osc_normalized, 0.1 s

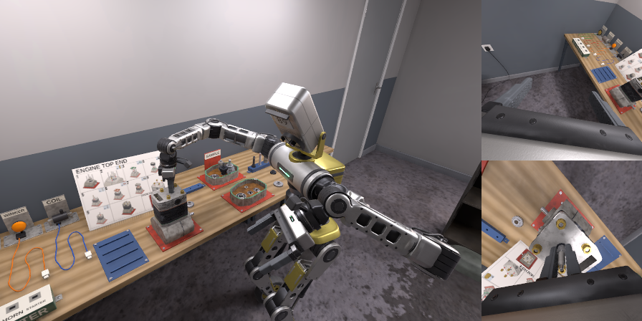R 525 -248 237, 0 0 -100, 27 96 0, 15. L 404 346 422, 80 -17 -58, -21 -98 0, 110. Base. Camera 633 729 893, -36 -81 -47, -92 39 4

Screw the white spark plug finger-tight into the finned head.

[0.000, 0.000, 0.000, 0.000, 0.000, -0.090, 1.00, 0.000, 0.000, 0.000, 0.000, 0.000, 0.000, -1.00, 0.000, 0.000, 0.000]
